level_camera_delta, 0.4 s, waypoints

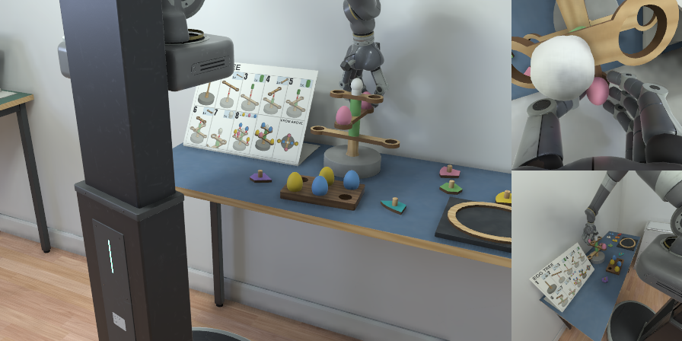R 329 467 1637, 14 98 16, -66 -3 75, 39, tips 0 -31 176, 30 25 178, 0 32 179, -30 24 178. Base. Camera 668, 0 39 92, 100 1 0

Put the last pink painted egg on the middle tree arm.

R500500500500500500515t500492500i500512500m500507499r500514500 B500500500
